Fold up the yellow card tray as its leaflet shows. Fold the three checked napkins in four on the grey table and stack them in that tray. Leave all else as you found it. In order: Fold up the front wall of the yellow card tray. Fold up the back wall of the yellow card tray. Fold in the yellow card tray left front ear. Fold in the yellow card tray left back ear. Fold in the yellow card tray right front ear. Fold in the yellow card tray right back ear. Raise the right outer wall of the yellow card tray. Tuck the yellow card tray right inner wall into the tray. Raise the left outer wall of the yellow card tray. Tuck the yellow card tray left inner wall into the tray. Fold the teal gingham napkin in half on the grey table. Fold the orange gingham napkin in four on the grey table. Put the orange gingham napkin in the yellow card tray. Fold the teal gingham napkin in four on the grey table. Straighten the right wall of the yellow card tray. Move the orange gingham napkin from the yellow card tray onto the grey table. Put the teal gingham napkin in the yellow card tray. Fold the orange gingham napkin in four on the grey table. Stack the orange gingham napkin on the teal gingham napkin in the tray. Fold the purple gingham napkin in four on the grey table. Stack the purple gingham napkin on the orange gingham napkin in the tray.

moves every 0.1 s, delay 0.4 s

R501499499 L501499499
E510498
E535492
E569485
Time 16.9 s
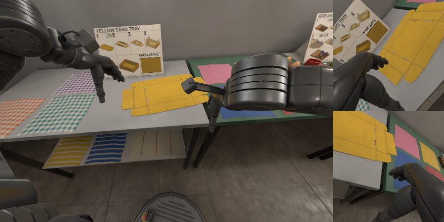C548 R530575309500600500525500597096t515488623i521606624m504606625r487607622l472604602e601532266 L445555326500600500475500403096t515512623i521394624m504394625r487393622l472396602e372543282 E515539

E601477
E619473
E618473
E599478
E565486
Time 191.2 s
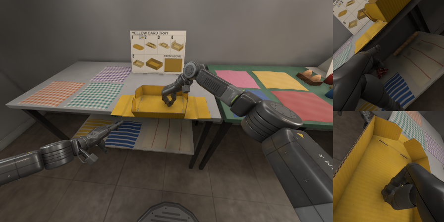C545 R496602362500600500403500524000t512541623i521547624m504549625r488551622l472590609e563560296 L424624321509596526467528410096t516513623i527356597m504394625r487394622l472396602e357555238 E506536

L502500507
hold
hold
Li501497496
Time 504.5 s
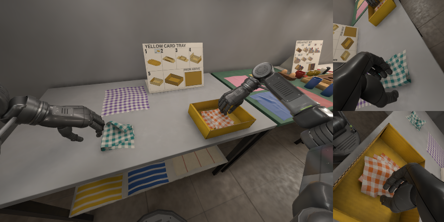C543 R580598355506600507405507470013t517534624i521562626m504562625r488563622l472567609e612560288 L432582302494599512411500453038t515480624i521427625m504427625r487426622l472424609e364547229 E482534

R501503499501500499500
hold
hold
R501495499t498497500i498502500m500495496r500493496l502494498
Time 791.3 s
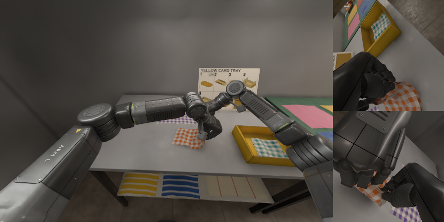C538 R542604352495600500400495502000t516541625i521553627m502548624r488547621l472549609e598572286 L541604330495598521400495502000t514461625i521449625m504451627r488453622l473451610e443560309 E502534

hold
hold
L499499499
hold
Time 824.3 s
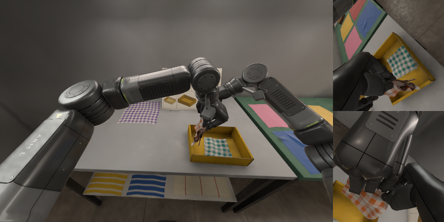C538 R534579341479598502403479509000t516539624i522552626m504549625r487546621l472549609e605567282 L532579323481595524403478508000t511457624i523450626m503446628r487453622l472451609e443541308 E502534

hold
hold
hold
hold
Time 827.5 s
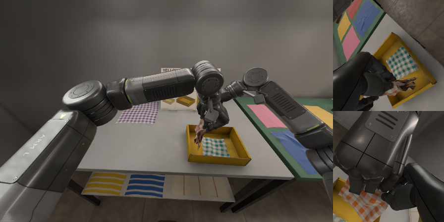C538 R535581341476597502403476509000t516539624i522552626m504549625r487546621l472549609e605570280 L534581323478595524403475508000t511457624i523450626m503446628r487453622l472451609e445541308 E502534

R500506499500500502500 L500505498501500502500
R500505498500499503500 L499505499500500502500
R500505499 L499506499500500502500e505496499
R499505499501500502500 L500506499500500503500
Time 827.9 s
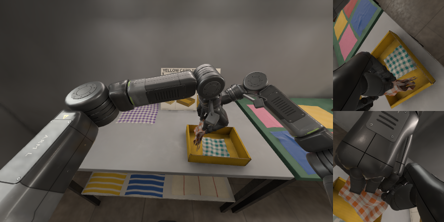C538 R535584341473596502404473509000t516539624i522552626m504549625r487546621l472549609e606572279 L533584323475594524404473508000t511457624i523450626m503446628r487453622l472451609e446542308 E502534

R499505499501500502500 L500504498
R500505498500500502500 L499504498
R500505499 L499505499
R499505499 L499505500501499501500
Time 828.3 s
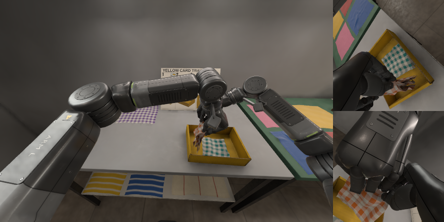C538 R535586341470595502405470508000t516539624i522552626m504549625r487546621l472549609e607574278 L534586323472593525405470508000t511457624i523450626m503446628r487453622l472451609e448542308 E502534

R499505499 L500505499
R500505498500500501500 L500505498
R500505498 L500505498
R500505499 L499505499
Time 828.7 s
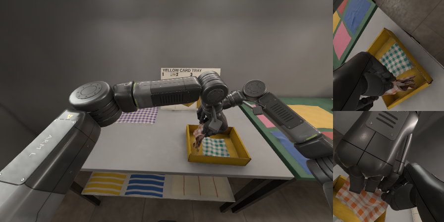C538 R535588341468595502406467508000t516539624i522552626m504549625r487546621l472549609e607576277 L534588322471592525406468508000t511457624i523450626m503446628r487453622l472451609e448542308 E502534

R499505499 L499505499
R500505499 L500505499500500501500
R501505498501500500500 L501505499
R502504499 L502504498
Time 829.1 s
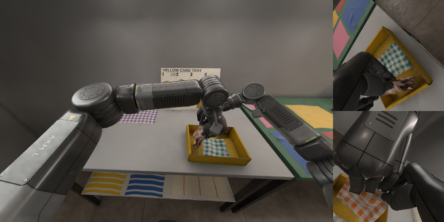C538 R536591341467594502406467508000t516539624i522552626m504549625r487546621l472549609e607577276 L534591322470592525406467507000t511457624i523450626m503446628r487453622l472451609e449543308 E502534

R502504499 L502504498
R502503499 L502504498
R503503499 L503504499
R504503499 L504503499
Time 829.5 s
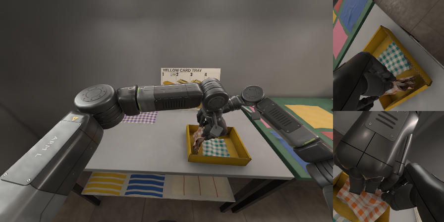C538 R536594340467594503406466508000t516539624i522552626m504549625r487546621l472549609e608578275 L535594322469592525406466508000t511457624i523450626m503446628r487453622l472451609e450544308 E502534

R504503499 L504502498
R504502498 L504502498
R504502498 L504502499
R504502498 L504503499e507500499
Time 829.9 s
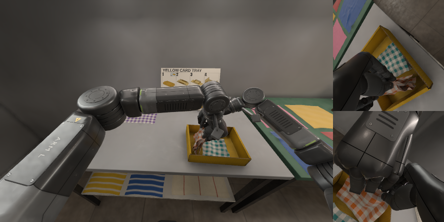C538 R537596340466594503406466508000t516539624i522552626m504549625r487546621l472549609e608579274 L536596322469592525406466508000t511457624i523450626m503446628r487453622l472451609e451545308 E502534

R504502499e502499498 L504502499e506499499
R504502499e502498498 L504502498e506500499
R505501499e502498497 L504501498
R504502498 L504502498
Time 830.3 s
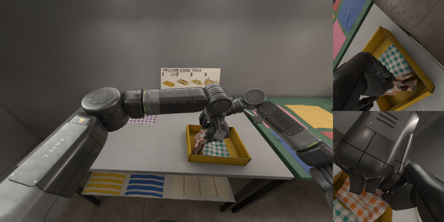C538 R539597340466594503406466508000t516539624i522552626m504549625r487546621l472549609e609580273 L538597322469592525406466508000t511457624i523450626m503446628r487453622l472451609e453546307 E502534

R504501499 L504502499
R504502499 L504502499
R505502499 L504502499500500499500
R505502498 L505501499
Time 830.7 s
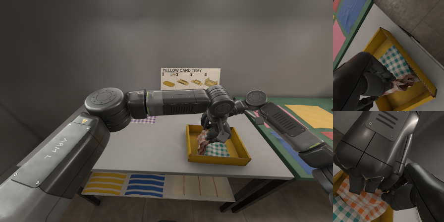C538 R542599340466594503406466508000t516539624i522552626m504549625r487546621l472549609e610580272 L540599322469592525406466508000t511457624i523450626m503446628r487453622l472451609e455546307 E502534

R505501498 L505501498
R505501498 L505501498
R505501499 L504501498
R504501499500500499500 L504502499
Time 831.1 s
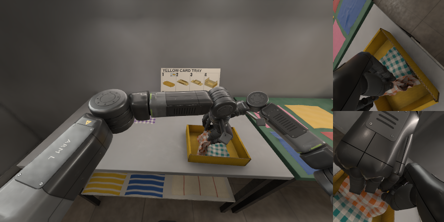C538 R544600340466594503406466508000t516539624i522552626m504549625r487546621l472549609e610580271 L542600322469592525406466508000t511457624i523450626m503446628r487453622l472451609e457547307 E502534

R504501499 L504502499500500499500
R504501499 L504502498
R504502498 L504501498
R504501498 L505501498
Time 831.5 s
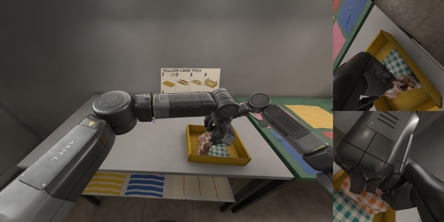C538 R546601340466594503406466508000t516539624i522552626m504549625r487546621l472549609e611580270 L544601322469592525406467508000t511457624i523450626m503446628r487453622l472451609e460548306 E502534

R504501498 L504501498
hold
hold
hold
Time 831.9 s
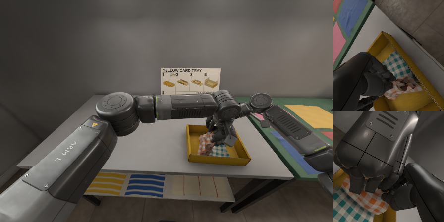C538 R548602340467594503406467508000t516539624i522552626m504549625r487546621l472549609e612580269 L547602321470592525406467508000t511457624i523450626m503446628r487453622l472451609e461549306 E502534

R500499499 L499499499
R501500499500500499500 L501500499500500499500
R503501499 L503501499
R504502499500500499500 L504502498500500499500
R505502499500500499500 L504502498500500499500
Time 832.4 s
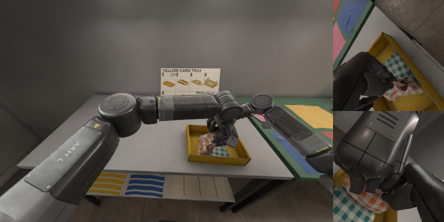C538 R549602339467594503406467508000t516539624i522552626m504549625r487546621l472549609e612580269 L548603321470592525406467508000t511457624i523450626m503446628r487453622l472451609e463549305 E502534

R504502498 L504502498
R504502498500500499500 L504501499500500499500
R504502498500500498500 L504502499500500498500
R504501499 L504502498
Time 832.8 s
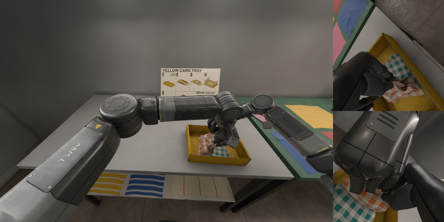C538 R551603339468595503406468508000t516539624i522552626m504549625r487546621l472549609e612580268 L549603321471592525406468508000t511457624i523450626m503446628r487453622l472451609e463550305 E502534

R503501499 L504502498
R504502499500500499500 L504502498500500499500
R504502498 L504502498
R504502498 L504502498500500499500
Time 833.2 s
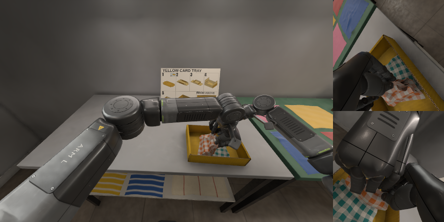C538 R553605339470595503405470508000t516539624i522552626m504549625r487546621l472549609e613580267 L551604321472593525405470508000t511457624i523450626m503446628r487453622l472451609e465551305 E502534

R504502498500499499500 L504501499500500499500
R504502499500500498500 L503502499500500498500
R504502499500500498500 L503502499
R504502499 L503503498500500498500
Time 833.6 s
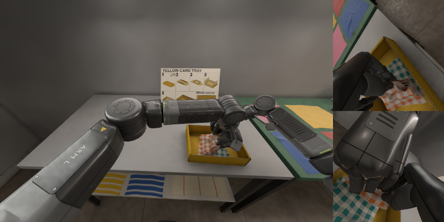C538 R555606339471596503405471508000t516539624i522552626m504549625r487546621l472549609e613580267 L553606321474593525405471508000t511457624i523450626m503446628r487453622l472451609e466552304 E502534

R504502498500500498500 L504503498
R503503498 L503503498500500498500
R503503499500500498500 L503502498
R503503499500500498500 L503503499500500498500
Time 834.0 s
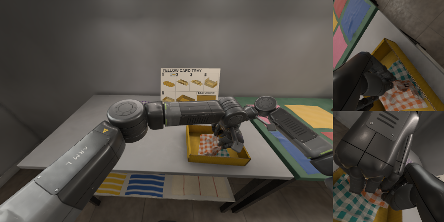C538 R557607339473596502404472508000t516539624i522552626m504549625r487546621l472549609e614580266 L555607320475594524404472508000t511457624i523450626m503446628r487453622l472451609e467553304 E502534

R503502499500500498500 L503503499500500498500
R503503498500500498500 L503503498500500498500
R503503499500500498500 L503503498500500498500
R503503499500500498500 L503503498500500498500
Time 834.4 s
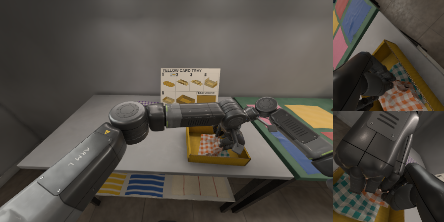C538 R559609338475597502404475508000t516539624i522552626m504549625r487546621l472549609e614580266 L557609320477594524404475508000t511457624i523450626m503446628r487453622l472451609e468555304 E502534

R503503499500500498500 L502503499500500498500
R503503498500500498500 L503503498500500497500e502501500
R503503498500500498500e502497500 L503503499
R502503498500500498500 L502503499500500498500
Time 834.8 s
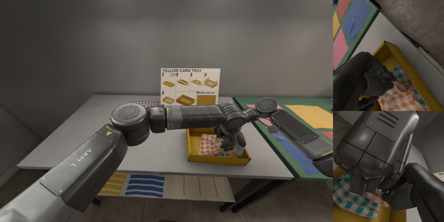C538 R560611338477597502403477508000t516539624i522552626m504549625r487546621l472549609e614580265 L559611320480595524403477508000t511457624i523450626m503446628r487453622l472451609e468556303 E502534

R502503499500500497500 L502503498500500497500
R502504499500500497500 L502504498500500497500
R502503499500500497500 L502504499500500497500
R503503499500500497500 L502504499500500497500
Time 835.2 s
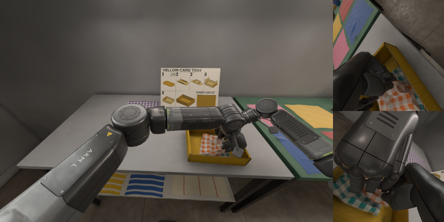C538 R562612338480598502402480508000t516539624i522552626m504549625r487546621l472549609e615580265 L561612320482595524402480508000t511457624i523450626m503446628r487453622l472451609e468556303 E502534

R503504499500500497500 L502504499500500497500
R502504499500500497500 L502504498500500497500
R502504498500500497500 L502503498500500497500
R501503498500500497500 L501503498500500497500
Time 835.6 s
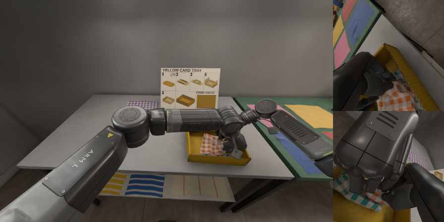C538 R563614338483599502402483509000t516539624i522552626m504549625r487546621l472549609e615579265 L562614319486596524402483509000t511457624i523450626m503446628r487453622l472451609e468558303 E502534

R501502499500500497500 L501502499500500497500
R500501499
hold
L499499499
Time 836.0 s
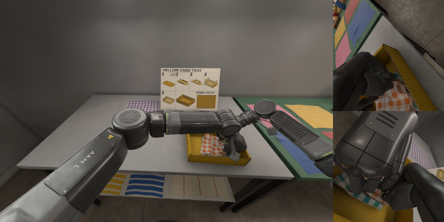C538 R565616337487599501401487509000t516539624i522552626m504549625r487546621l472549609e615579265 L563616319490597524401487509000t511457624i523450626m503446628r487453622l472451609e467561304 E502534

hold
Rt504535481
Rt502527487i498482492m501495497r500505501l499504501 Lt505487495i497507497m501506496r500497500l499497501
Rt500507496i499499498m500508499r500511501l498510501 Lt504502499i498494500m501495498r499486501l498488501
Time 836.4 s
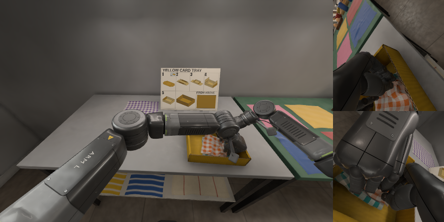C538 R566617337490599501401490509000t516539624i522552626m504549625r487546621l472549609e615579265 L564617319492597524401490509000t511457624i523450626m503446628r487453622l472451609e467562304 E502534

R499499500500500499500t499489500i500509498m500519501r500519501l500520500 L499499499500499499500t504515500i499485500m501487498r499483501l499481500
R499499500499500498500t500484501i501516500m500515500r500514500 L499499499500500498500t505517500i499482500m501485499r500483499l500484500
R498499499t500482501i501518499m500513501r501508499l501509499 L498499499500500498500t503516500i499483499r501490499l501492499
R498499499500500498500t500491501i500510500r500506499l501505500 L498499500500500498500t501508500i500492499m500496500r501494499l501495499
R498499499500500498500t500498500m500503500r500505500 L499500499500500498500t500502500
R499499499500500498500 L499500499500500498500
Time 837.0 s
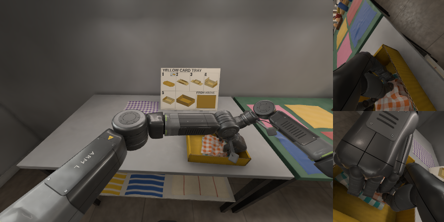C538 R566617337490600501401490509001t515539623i521554625m504557624r487557622l471559610e615579265 L564617319492597523401490508003t513461624i521445627m504442626r487441623l471440610e467562304 E502534

R499499499500500498500i500499501 L499499499500500498500
R499499499
L499499499500500499500
hold
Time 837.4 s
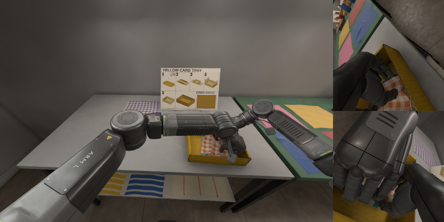C538 R566617337493600500401493509031t515523624i521570625m504569625r487568621l473570610e615579266 L564618319495597523401493508031t515476624i521431625m504431626r487431622l472430609e465563304 E502534

hold
hold
R499496499 L498496499
R499492499500500499500 L498492499
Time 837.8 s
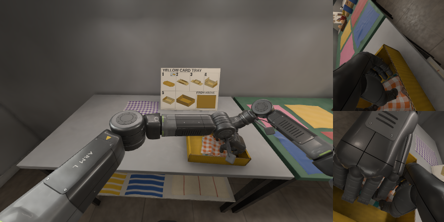C538 R566618337495600500401495509030t515524624i521569626m504569625r487569622l473571610e614578266 L564618319497597523401495508030t515476624i521431625m504431626r487430622l472429609e464563304 E502534

R498488499 L499488499500500499500
R498486499 L499486499
R498484500500500499500 L498484500500500499500
R498482500 L497482500500500499500
R496482500500500499500 L496482500
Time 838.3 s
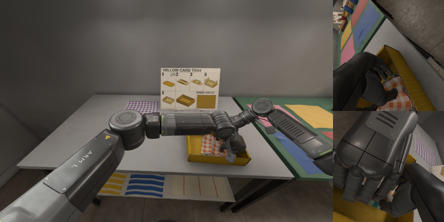C538 R566616337495600500400495509030t515524624i521569626m504569625r487569622l473571610e614578266 L564616319497597523400495508030t515476624i521431625m504431626r487430622l472429609e464563305 E502534

R495482500500500499500 L495483499500500499500
R494483500500500498500 L494483500500500498500
R493483500 L493483500e494490502
R493483500 L493483500500500499500
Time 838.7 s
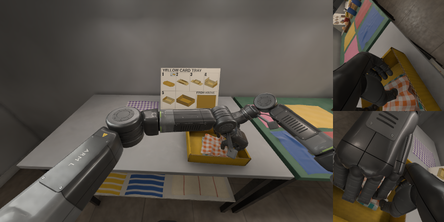C538 R565610338496600500400496509030t515524624i521569626m504569625r487569622l473571610e614576267 L564610320498597523400496508030t515476624i521431625m504431626r487430622l472429609e463560305 E502534

R493483500500500499500 L493483500500500499500
R493485500500500498500 L493485500
R493485500 L493486500500500499500
R494488500 L495488500500500499500
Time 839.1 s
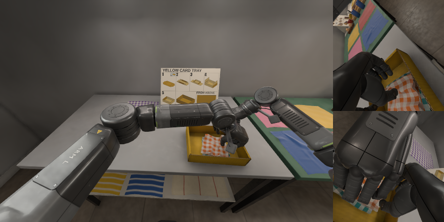C538 R563604338498600500400498509030t515524624i521569626m504569625r487569622l473571610e614574269 L562604320500597523400498508030t515476624i521431625m504431626r487430622l472429609e460558306 E502534

R496490500 L496490500500500499500
hold
R499497499
hold
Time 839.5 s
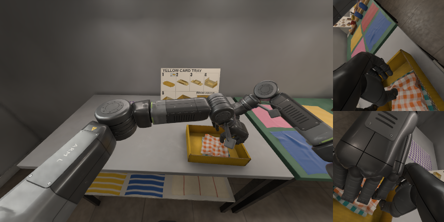C538 R561599339500600500400500509030t515524624i521569626m504569625r487569622l473571610e613572272 L560599320501597523400499508030t515476624i521431625m504431626r487430622l472429609e458555307 E502534

hold
R499500499t500504500i500496499m500496500r500496500l500496500 L499500499t500496500i500504500m500504500r500504500l500504500
R500502499 L499502499t500491498i500504499m500503499
R500504499m499500500 L500504500t500498500i500502500m500503500r500502500l500502500
R500505500t501515496i500491498m500498499 L500505500t500495499i500502499m500502499r500501500l500501500
R500505500t500502499i500500501m500499500 L500505500t501485496i499508498m500505498r500501500
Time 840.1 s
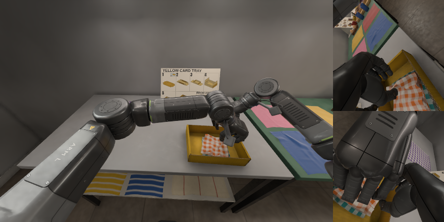C538 R560597339500600500400500509030t515524624i521569626m504569625r487569622l473571610e612571272 L559597321502597523400500508030t515476624i521431625m504431626r487430622l472429609e457554307 E502534

R500505499t501511497i500496499m500495499 L500505500t500499500i499500500m500501500
R501505499t499493502i500504501m500499501 L500505500t501492498i500504500m500503500
R501505499t500502500i500498499m501500500 L500505499t499510503i501496502m500498501
R500505500t499493502i500503501m500502501 L500505499
